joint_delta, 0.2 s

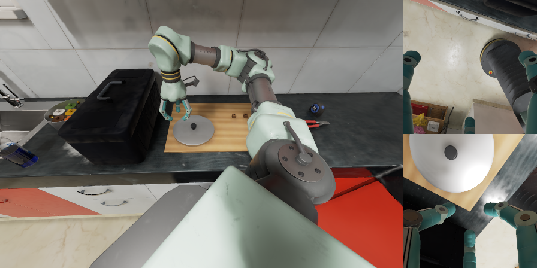R joints 93 59 -76 114 -129 131 54, 431 -308 195, 0 0 -100, -70 71 0, 46, tips 0 -32 146, 27 16 147, -27 15 146. L joints 135 23 -112 63 -104 136 -103, 521 191 435, 0 0 -100, 0 -100 0, 142, tips 0 82 147, 71 -41 147, -71 -41 147. Torso joints 355. Base. Head -48 48. Camera 79 -60 548, 45 -50 -75, -74 -67 0

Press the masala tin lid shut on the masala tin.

R436563484458484415438499t500500500i500499500m501500500 L500500500501500500501500 B500500500
